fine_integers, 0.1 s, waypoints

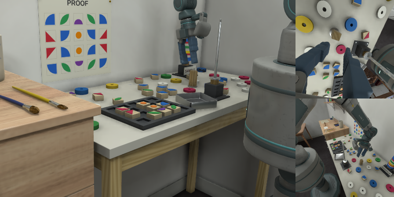R 511 -228 122, -28 7 -96, -93 23 29, 43. Base. Camera -150 1013 348, 56 -78 -28, -80 -59 4
51084,-22806,12227,18158,-23139,-3391,4260,0,0,0

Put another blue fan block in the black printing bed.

48012,-29107,11366,17449,-23720,-3514,4260,32,-112,1
